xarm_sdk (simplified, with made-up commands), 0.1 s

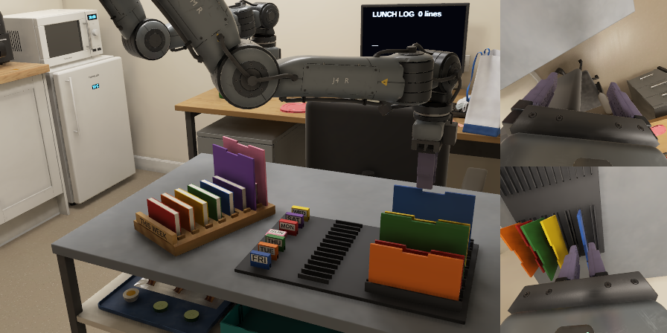R 563 -322 1000, 0 0 -100, 77 63 0, 20. L 555 350 1048, 0 0 -100, 0 100 0, 94. Base. Camera -128 -1056 1410, 38 85 -36, 91 -42 -4
right.set_servo_cartesian([562.9, -322.0, 1000.1, 179.9, 0.1, 129.3])
right.set_gripper_position(182)
left.set_servo_cartesian([554.7, 349.9, 1047.8, 180.0, 0.0, 180.0])
left.set_gripper_position(850)
base.move(0.0, 0.0, 0.0)

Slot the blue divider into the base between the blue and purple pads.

right.set_servo_cartesian([567.5, -327.0, 984.2, 179.8, 0.1, 129.3])
left.set_servo_cartesian([554.8, 349.7, 1047.9, 180.0, 0.0, 180.0])
